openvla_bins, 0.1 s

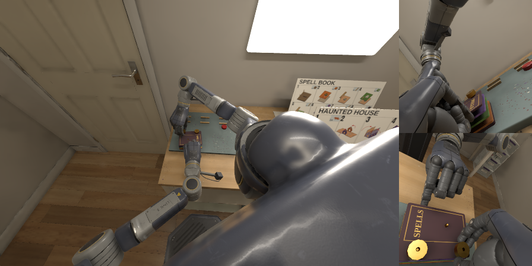R -86 -12 717, 0 62 78, -42 71 -56, 21, tips 15 29 125, 24 65 126, 6 65 125, -10 40 66, -22 39 59. L -16 68 678, -2 -8 100, 2 100 8, 0, tips 21 -44 80, 18 -47 124, 6 -43 74, -10 -40 66, -22 -39 60. Base. Head -41 52. Camera 627, 0 -62 -79

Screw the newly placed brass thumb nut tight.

128 128 128 128 132 134 40 129 132 126 128 126 127 128 127 127 128 128 126 128 128 127 128 128 128 128 128 128 1 128 128 128 128 128 128 128 128 128 128 128 128 128 128 128 128 128 128 128 128
